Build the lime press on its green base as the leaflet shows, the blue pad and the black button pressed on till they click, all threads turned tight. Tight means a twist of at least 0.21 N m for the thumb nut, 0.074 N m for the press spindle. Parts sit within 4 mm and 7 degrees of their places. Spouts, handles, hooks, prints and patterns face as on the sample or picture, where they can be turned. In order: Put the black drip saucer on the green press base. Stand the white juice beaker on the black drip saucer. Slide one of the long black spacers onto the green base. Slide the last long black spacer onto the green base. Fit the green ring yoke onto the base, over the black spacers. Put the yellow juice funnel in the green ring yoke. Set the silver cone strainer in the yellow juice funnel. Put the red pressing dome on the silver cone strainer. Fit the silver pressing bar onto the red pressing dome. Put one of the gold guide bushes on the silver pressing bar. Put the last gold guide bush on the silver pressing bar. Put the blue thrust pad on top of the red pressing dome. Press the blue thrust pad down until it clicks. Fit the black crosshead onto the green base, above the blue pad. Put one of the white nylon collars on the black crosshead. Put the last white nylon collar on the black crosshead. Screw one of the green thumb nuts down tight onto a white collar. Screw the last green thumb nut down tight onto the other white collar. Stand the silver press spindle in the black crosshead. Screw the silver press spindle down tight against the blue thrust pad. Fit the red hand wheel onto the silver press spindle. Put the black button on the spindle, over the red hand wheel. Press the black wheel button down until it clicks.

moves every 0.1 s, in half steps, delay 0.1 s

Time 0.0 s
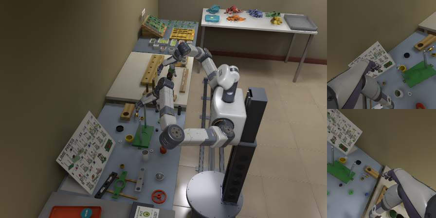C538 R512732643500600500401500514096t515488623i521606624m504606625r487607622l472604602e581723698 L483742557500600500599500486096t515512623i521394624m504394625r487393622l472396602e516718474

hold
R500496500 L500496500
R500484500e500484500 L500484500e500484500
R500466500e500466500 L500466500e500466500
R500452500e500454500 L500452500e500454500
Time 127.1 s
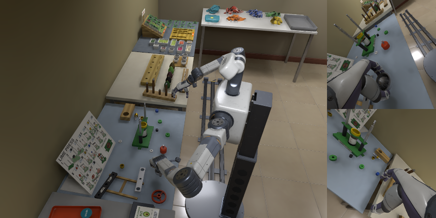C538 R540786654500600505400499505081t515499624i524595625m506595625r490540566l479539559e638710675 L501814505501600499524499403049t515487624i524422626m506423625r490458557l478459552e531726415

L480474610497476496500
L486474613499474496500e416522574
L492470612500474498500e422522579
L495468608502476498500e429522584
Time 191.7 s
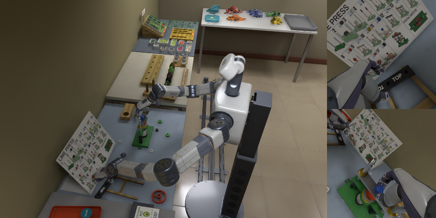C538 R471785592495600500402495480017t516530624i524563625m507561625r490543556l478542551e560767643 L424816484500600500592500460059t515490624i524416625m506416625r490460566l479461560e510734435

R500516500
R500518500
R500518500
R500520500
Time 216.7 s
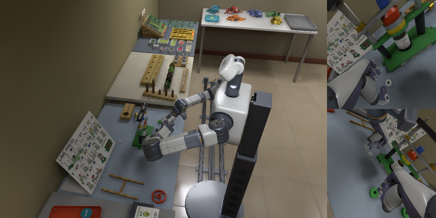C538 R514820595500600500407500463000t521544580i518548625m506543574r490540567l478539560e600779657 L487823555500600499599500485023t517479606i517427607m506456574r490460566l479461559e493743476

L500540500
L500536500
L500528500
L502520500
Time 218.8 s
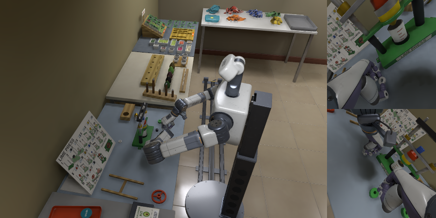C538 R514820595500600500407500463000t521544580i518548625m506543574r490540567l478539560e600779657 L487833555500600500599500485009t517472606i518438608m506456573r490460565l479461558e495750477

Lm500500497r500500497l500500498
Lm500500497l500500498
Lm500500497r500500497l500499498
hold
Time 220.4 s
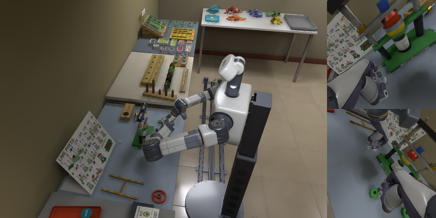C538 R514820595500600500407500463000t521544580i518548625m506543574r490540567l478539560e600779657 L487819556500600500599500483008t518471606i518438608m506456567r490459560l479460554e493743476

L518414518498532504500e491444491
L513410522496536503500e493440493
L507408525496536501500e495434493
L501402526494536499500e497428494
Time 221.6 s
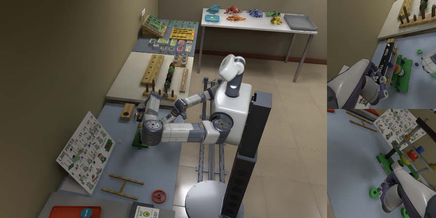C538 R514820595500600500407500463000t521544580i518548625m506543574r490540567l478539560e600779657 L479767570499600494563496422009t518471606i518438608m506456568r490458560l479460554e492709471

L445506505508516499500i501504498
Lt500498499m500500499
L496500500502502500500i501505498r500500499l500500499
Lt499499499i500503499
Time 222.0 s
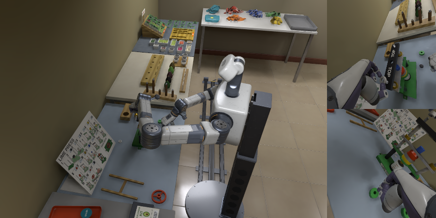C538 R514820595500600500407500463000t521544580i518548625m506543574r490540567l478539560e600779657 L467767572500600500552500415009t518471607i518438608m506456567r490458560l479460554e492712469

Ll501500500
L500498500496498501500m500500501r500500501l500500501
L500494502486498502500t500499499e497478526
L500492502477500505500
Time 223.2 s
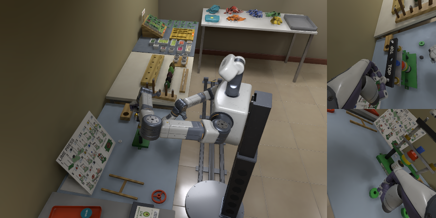C538 R514820595500600500407500463000t521544580i518548625m506543574r490540567l478539560e600779657 L467766571496598481553486417009t517471607i518438608m506456568r490458560l478460555e491707478

L502526500
L500524500
L500522500
L500518500e500502502
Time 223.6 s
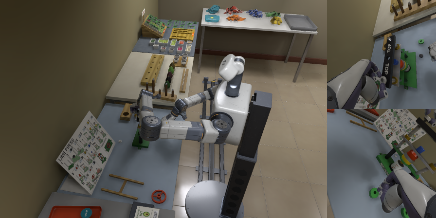C538 R514820595500600500407500463000t521544580i518548625m506543574r490540567l478539560e600779657 L467770572495598480553486416009t517471607i518438608m506456568r490458560l478460555e491709478

L500510500
hold
L500502500
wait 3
L500500500i500502499
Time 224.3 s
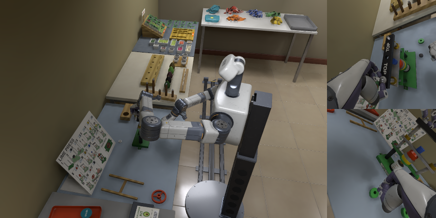C538 R514820595500600500407500463000t521544580i518548625m506543574r490540567l478539560e600779657 L467772572495598480553486416009t517471607i518438608m506456568r490458560l478460555e491709479

Lt500500501i500501500
L500498500t500502500i500498500
L500494500t500505501i500495500
L501474506t499510500i499488499m500500502r500500501l500500501
L497458508t499507501i498490500m500500504r500501503l500500502
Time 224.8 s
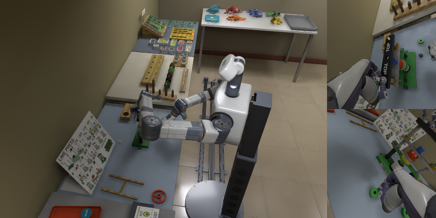C538 R514820595500600500407500463000t521544580i518548625m506543574r490540567l478539560e600779657 L467772572495598480553486416012t517473607i518436608m506456568r490458560l478460555e491709479

L478482497504506500500t500503499i499494500m500500505r500502503
L458528483506512503500t500500499r500501503l500500502
L445566473506516503500m500500502r500500502
L441582472504520502500m500500501r500500502l500500502e499548478
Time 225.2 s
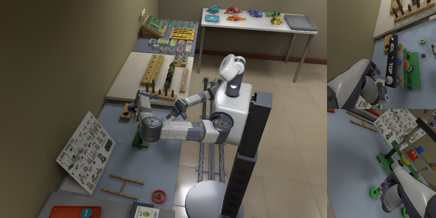C538 R515820595500600500407500463000t521544580i518548625m506543574r490540567l478539560e600779657 L462771571493598483548489413023t517479607i517427608m506456573r490460564l478460557e491710477

L444588481504524500500m500500501l501500501e497554494
L447588491506528503500r500500501e498556500
L447590502506530503500l501501501
L446590509503530504500
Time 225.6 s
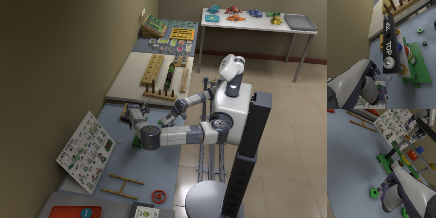C538 R514820595500600500407500463000t521544580i518548625m506543574r490540567l478539560e600779657 L450790567489599488531492405023t516479606i517427608m506456574r490460566l479460558e490721475

L447590518505526505500
L449588524505524505500
L450586530505522507500
L452582532507520507500
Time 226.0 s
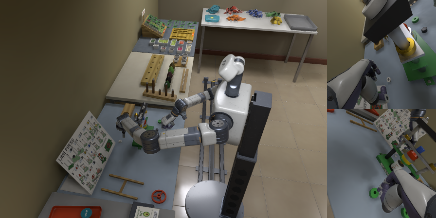C538 R514820595500600500407500463000t521544580i518548625m506543574r490540567l478539560e600779657 L440806571486599493516495401023t516479606i517427608m506456574r490460566l479461559e491736484

L458570529507516507500
L469554522505512507500
L484530512
hold
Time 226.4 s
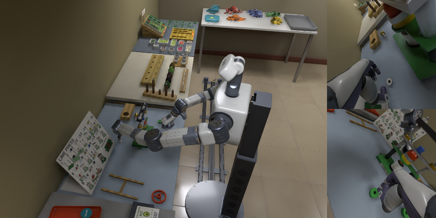C538 R514820595500600500407500463000t521544580i518548625m506543574r490540567l478539560e600779657 L431822577482598499503500400023t516479606i517427608m506456574r490460566l479461559e495750500

hold
hold
L498520500
L500538502
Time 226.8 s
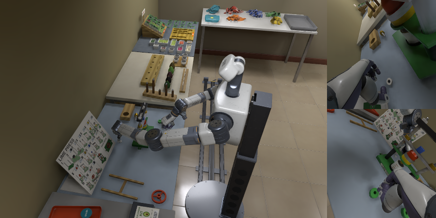C538 R514820595500600500407500463000t521544580i518548625m506543574r490540567l478539560e600779657 L431823577481598500503500400023t516479606i517427608m506456574r490460566l479461559e496751502

L502542502
L500532502
L500526500
L500522498
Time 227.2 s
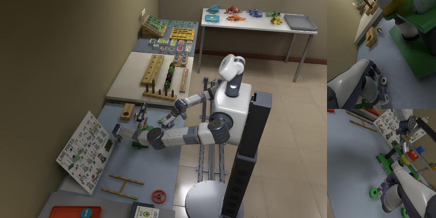C538 R514820595500600500407500463000t521544580i518548625m506543574r490540567l478539560e600779657 L431831578481598499503500400023t516479606i517427608m506456574r490460566l479461559e499755508

L500512500
hold
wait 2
Lt501495500i501505500
hold
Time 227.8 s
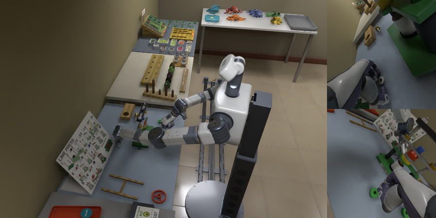C538 R514820595500600500407500463000t521544580i518548625m506543574r490540567l478539560e600779657 L431833578481598500503500400023t516479606i517427608m506456574r490460566l479461559e500756511

Li500505500
Lt500498500i500505500
Li500505500
Lt500498500i501505500
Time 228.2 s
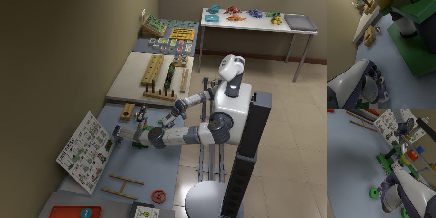C538 R514820595500600500407500463000t521544580i518548625m506543574r490540567l478539560e600779657 L431833578481598499503500400015t517475606i517432608m506456574r490460566l479461559e500756511

Lt500497500i500505500
Lt500496500i500505500
Lt500500499i500501500
Lt500499499i500502499m500500499r500500499
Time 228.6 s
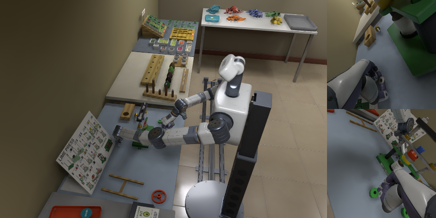C538 R514820595500600500407500463000t521544580i518548625m506543574r490540567l478539560e600779657 L431833578481598499503500400010t517472607i518438608m506456574r490460566l479461559e500756511

Lt501497498i501503497m500500497r500500497l500500497
Li501503498
Lt501496499i501504498m500500497r500500497
Lt500497499m500500497r500500497l501499498
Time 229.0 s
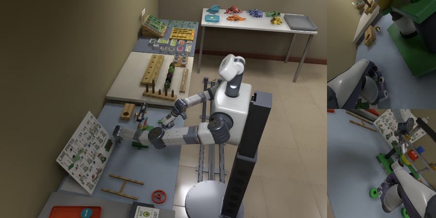C538 R514820595500600500407500463000t521544580i518548625m506543574r490540567l478539560e600779657 L431833577481598499503500400009t518471606i518438607m506456572r490460563l479461557e500756511

Lm500500497l501499498
Lt499498499m500500497r500500497l501499498
Lm500500497l500500498
hold
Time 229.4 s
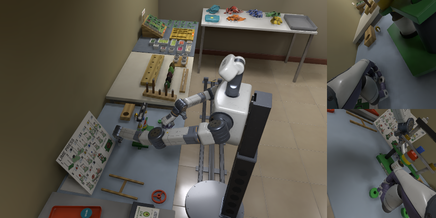C538 R514820595500600500407500463000t521544580i518548625m506543574r490540567l478539560e600779657 L431833578481598499503500400008t518470607i518437608m506456568r490460560l479460555e500756511

L500502500m500499498r500499498l500499498
hold
L500504500
Lm500500499r499498499
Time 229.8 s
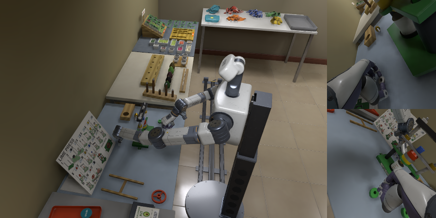C538 R514820595500600500407500463000t521544580i518548625m506543574r490540567l478539560e600779657 L431833577481598499503500400009t518470607i518437608m506455565r490459558l479459552e500756511

hold
L500502500
hold
L500494500
L500488500
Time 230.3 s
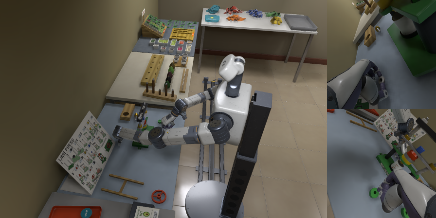C538 R514820595500600500407500463000t521544580i518548625m506543574r490540567l478539560e600779657 L431833578481598499503500400009t517470607i518437608m506455564r490458557l479458552e500756511

L498482500
L498480500
L500480500
L502482500e488484484
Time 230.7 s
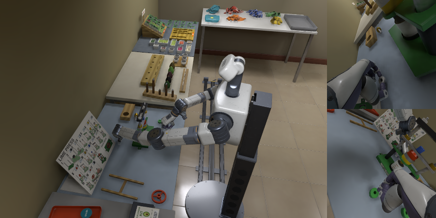C538 R514820595500600500407500463000t521544580i518548625m506543574r490540567l478539560e600779657 L430830578481598499503500400009t518470607i518437608m506455564r490458557l479458552e499755508

L500480498
L500474500
L504452500502498498500
L512428503504494497500
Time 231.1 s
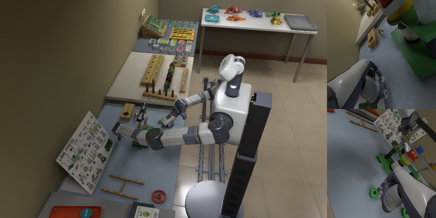C538 R514820595500600500407500463000t521544580i518548625m506543574r490540567l478539560e600779657 L431826578481598499503500400009t518470607i518437608m506455564r490458557l479458552e496752504

L524408505509488493500
L539402511513484490500
L546402522511480489500e485436444
L548408532507478491500e485430472
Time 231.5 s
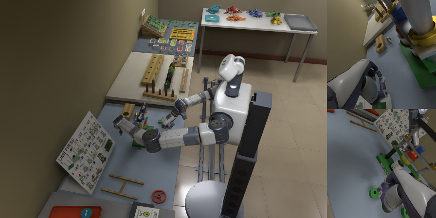C538 R514820595500600500407500463000t521544580i518548625m506543574r490540567l478539560e600779657 L434811579484599503509504401009t518470607i518437608m506455564r490458557l479458552e492743491

L549408546501478490500e490424497
L546410552497478490500e491428523
L545412558495476489500e495424538
L545418558493476491500
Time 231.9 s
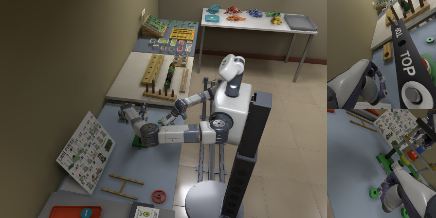C538 R514820595500600500407500463000t521544580i518548625m506543574r490540567l478539560e600779657 L446788588490599504527507404009t518470607i518437608m506455564r490458557l479458552e490727489

L551420561493476491500
L559430562493478491500
L571444561497480494500
L579460558499482496500
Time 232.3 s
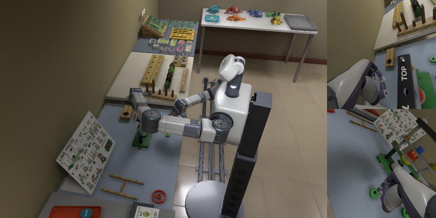C538 R514820595500600500407500463000t521544580i518548625m506543574r490540567l478539560e600779657 L457772600496600498543500410009t518470607i518437608m506455564r490458557l479458552e491714500

L575482544500486498500e512466536
L563498532502490500500e509476525
L534506514
L511502505
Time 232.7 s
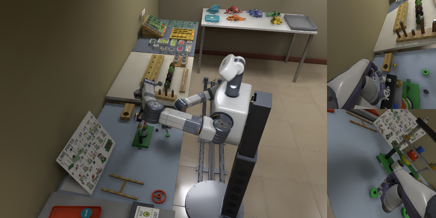C538 R514820595500600500407500463000t521544580i518548625m506543574r490540567l478539560e600779657 L472767609498600498552499415009t518470607i518437608m506455564r490458557l479458552e493707507

hold
L500500500
hold
L502496500493500505500
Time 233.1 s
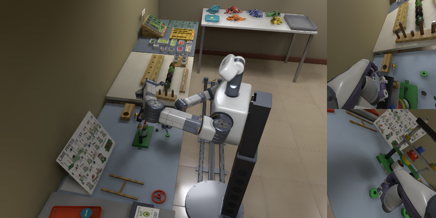C538 R514820595500600500407500463000t521544580i518548625m506543574r490540567l478539560e600779657 L473767610498600498553499415009t518470607i518437608m506455564r490458557l479458552e493706508

L502492500485500508500
L502494502480502512500
L502498502480502512500
hold
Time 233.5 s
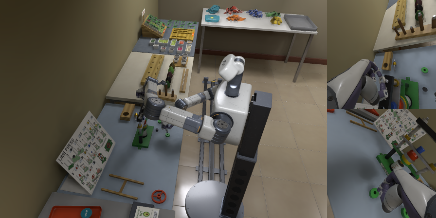C538 R514820595500600500407500463000t521544580i518548625m506543574r490540567l478539560e600779657 L474766610493599490552495415009t518470607i518437608m506455564r490458557l479458552e495704512

L500500500496500503500
hold
hold
L500510502
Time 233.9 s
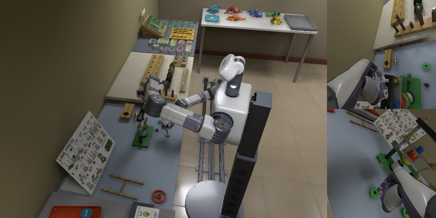C538 R514820595500600500407500463000t521544580i518548625m506543574r490540567l478539560e600779657 L473766610489598484552492415009t518470607i518437608m506455564r490458557l479458552e496703514

L500520502
L500526500
L500524498
L500520498498500500500
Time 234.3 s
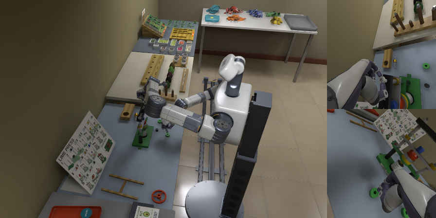C538 R514820595500600500407500463000t521544580i518548625m506543574r490540567l478539560e600779657 L473770610489598484552492415009t518470607i518437608m506455564r490458557l479458552e495704515

L500518500e501504504
Le502500502
hold
L500504500
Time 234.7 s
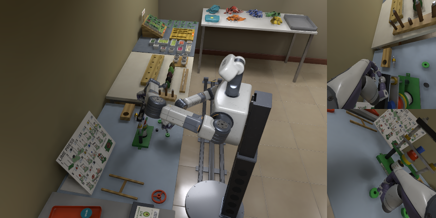C538 R514820595500600500407500463000t521544580i518548625m506543574r490540567l478539560e600779657 L473773610489598484552492415009t518470607i518437608m506455564r490458557l479458552e495706515

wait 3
Rt500500501i499502501
Rt499499513i499514503m499500508
Rt497486535i500531504m498509528
Rt495459542i503547502m499535546
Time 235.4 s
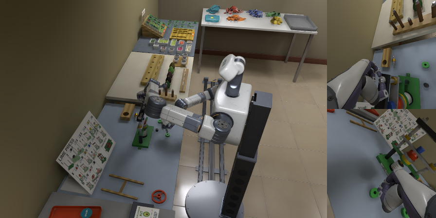C538 R514820595500600500407500463000t521544583i517550625m506543576r490540567l478539560e600779657 L474773610489598484552492415009t518470607i518437608m506455564r490458557l479458552e495706515

Rt495447529i505542499m500560541l501500500
Rt497460510i506527497m501547522
Rt499479499i504517496m502529503
Rt500493498m501512499
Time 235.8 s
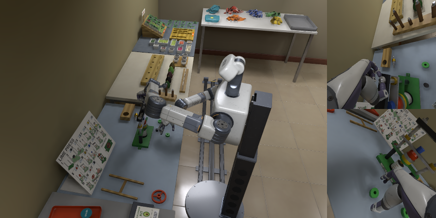C538 R514820595500600500407500463085t515495625i522597627m505594626r490540567l478539560e600779657 L474773610489598484552492415009t518470607i518437608m506455564r490458557l479458552e495706515

Rt500496499
hold
Rt500510501i500490501m500489500 L500502500i500503500
Ri500488501 Lt500499500i500501500
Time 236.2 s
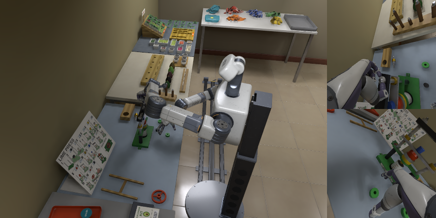C538 R514820595500600500407500463096t515488623i523605624m506606625r490540567l478539560e600779657 L474773610489598484552492415009t518470607i518437608m506455564r490458557l479458552e495706515

Rt500514501i500488500m500488500 L500500500t500502500i500498500
Rt500511500i500490500m500488500 Lt500505501i500496499
Rt500511500i500490500m500489500 L500490502t499509500i499491500m500500502r500501501l500501501
Rt500508500i500496500m500495500r500500499l501500499 L503464506t497516505i497480506m500501505r500500502l500502503
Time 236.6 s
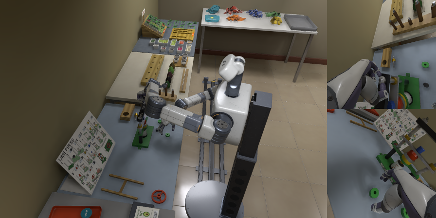C538 R514820595500600500407500463076t515501625i523592625m506593625r490540567l478539560e600779657 L474773610489598483552492415010t517471607i518436608m506455564r490458557l479458552e495706515

Rt500502500m500498500l501500500 L513442496502504500500t498518513i497474517m500500506r501503504
Rt500508500i500496500m500495500l500500499 L525442459506514499500t499524516i499469515m500500506r500501506l501502503e492462438
Rt501521497i500488499m500488498r500501498l500500498 L532456421508524497500t502523511m500500505l501502503
Rt500502500i500498500m500498500r500501500l500501500 L533480397508526497500
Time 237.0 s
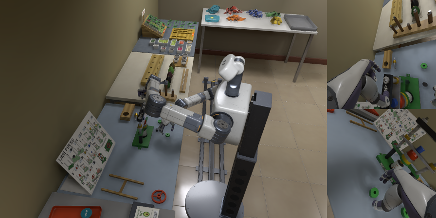C538 R514820595500600500407500463061t515510625i523586625m506585625r490540566l479539559e600779657 L475765609489598485550492414041t515490617i514411621m506456570r490460560l478460555e495700510

Rt500494500m500503500r500500501l500500501 L530500391508524497500t499507500i500499500r500500502l500500502
Rt499488501 L527520393507520495500t498503499m500500501r500500502e495514374
L523532394503518494500e503520381
Rl501500500 L521540396501514494500l500499501e510524390
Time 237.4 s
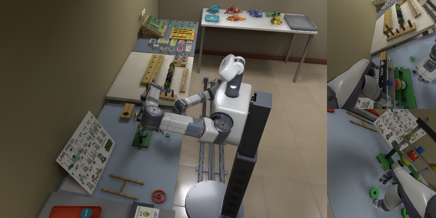C538 R514820595500600500407500463053t515514624i523582625m506582625r490540566l478539559e600779657 L482761589488599493535498406068t516509624i515396624m506456574r490460565l479462558e492700484

L517544395500512496500
L515548397502510496500l500499501
L515550399500508496500
L514552401500506496500
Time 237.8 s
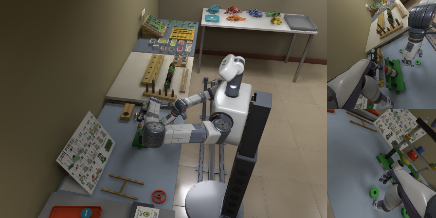C538 R514820595500600500407500463057t515511625i523583625m506583625r490540566l479539560e600779657 L486771564490599497524499403069t515511623i515396624m506456574r490460566l478461559e495706461

L514550401500506496500e544528409
L514552401500508496500e552524410
L514550401500508496500
L514550401499506496500
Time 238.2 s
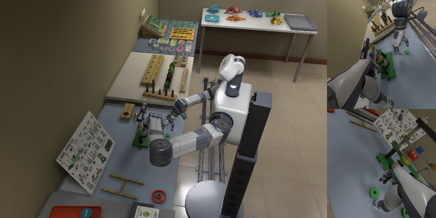C538 R514820595500600500407500463057t515511625i523583625m506583625r490540566l479539560e600779657 L489782543492600498519499402069t515511623i515396624m506456574r490460566l478461559e504713441

L515550399499506496500
L517550399500506496500
L517550399500506496500
L516550401500506498500
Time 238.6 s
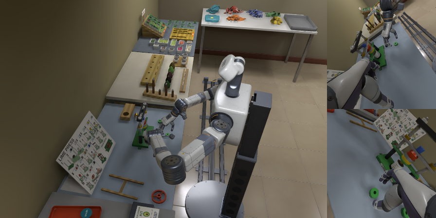C538 R514820595500600500407500463057t515511625i523583626m506583625r490540566l479539560e600779657 L492792522495600498514499401069t515511623i515396624m506456574r490460566l478461559e519720424

L516550401500508498500
L516548401500508498500
L516548401500506496500
L517548399500506496500
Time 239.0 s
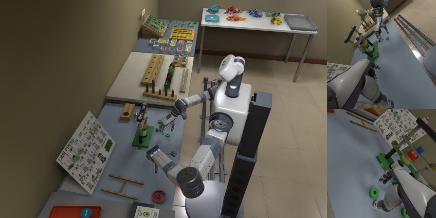C538 R514820595500600500407500463057t515511625i523583625m506583625r490540566l479539560e600779657 L496803501497600499510500400069t515511623i515396624m506456574r490460566l478461559e536724413

L517548399500506498500
L517548399500506498500
L518546405500506498500
L514538421498506498500
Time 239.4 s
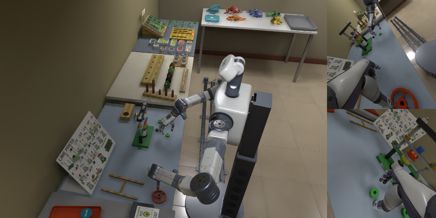C538 R514820595500600500407500463057t515511625i523583625m506583625r490540566l479539560e600779657 L500813480499600500506500400069t515511623i515396624m506456574r490460566l478461559e550724407

L509526445
L503512474500502500500
L501504492
hold
